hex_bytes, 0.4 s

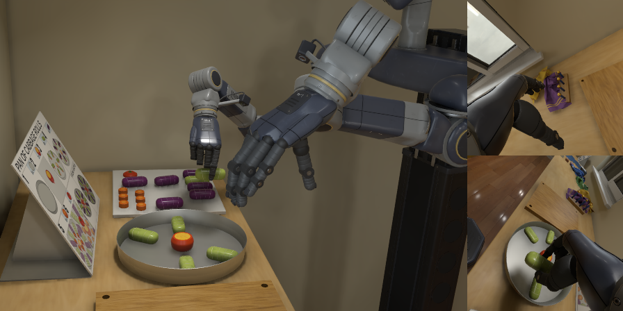R -30 508 1349, -1 100 1, 12 1 -99, 13, tips 16 26 124, 16 64 125, 6 45 62, -10 43 56, -22 42 51. L 69 289 724, 0 100 0, 91 0 42, 96, tips 15 12 123, 21 -106 124, 4 -106 125, -13 -107 122, -28 -104 102. Base. Camera 675, 2 32 95, 100 -5 0

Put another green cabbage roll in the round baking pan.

8B09AE92D7F97F5226FF38008008008008008008008008008008008008008008007FC7FE803800800800000800800800800800800800800800800800800800800800800800800
